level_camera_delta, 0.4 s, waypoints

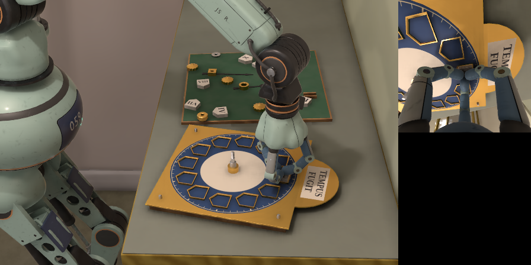R 116 758 923, 1 100 0, 54 -1 -84, 4, tips 0 -11 129, 8 5 129, -8 5 129. Base. Camera 781, -3 57 82, 100 5 0

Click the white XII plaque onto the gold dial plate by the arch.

R499519499501500501496t500504499i493496496m507496496 B500500500
